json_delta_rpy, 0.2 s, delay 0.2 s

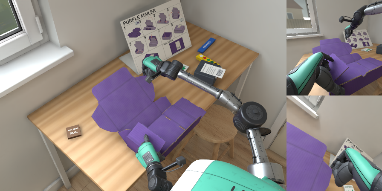R 839 -272 174, 39 0 -92, 92 -2 39, 0, tips 21 44 80, 17 48 125, 6 44 75, -10 40 66, -22 39 59. L 546 -101 87, 42 -56 -71, -89 -12 -43, 66, tips 16 10 123, 15 -98 126, 7 -44 75, -10 -40 66, -21 -39 60. Base. Camera 95 283 1014, 55 -40 -73, -59 -81 0

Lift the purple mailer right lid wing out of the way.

{"right": {"position": {"x": 15.9, "y": 4.4, "z": -17.1}, "rotation": {"roll": -0.1, "pitch": 1.1, "yaw": -0.2}}, "left": {"grip": 0.65}}
